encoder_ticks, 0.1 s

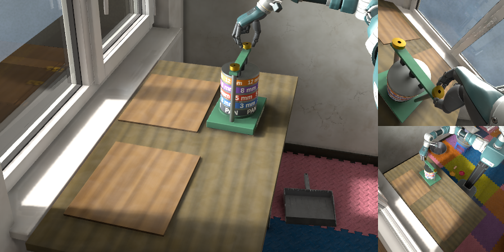R joints 114 98 -109 89 97 -59 -17, 451 -547 259, 0 0 -100, 99 11 0, 27, tips 14 23 124, 24 66 125, 6 65 125, -10 40 63, -21 40 56. Torso joints 768. Base. Camera 496 1277 1052, 8 -84 -54, -100 -9 0
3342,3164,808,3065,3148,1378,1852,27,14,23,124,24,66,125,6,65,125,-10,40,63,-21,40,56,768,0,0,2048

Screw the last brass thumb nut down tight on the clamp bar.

3354,3181,796,3163,2910,1370,2252,12,17,49,116,22,51,121,6,51,119,-10,40,61,-21,40,54,770,0,0,2048
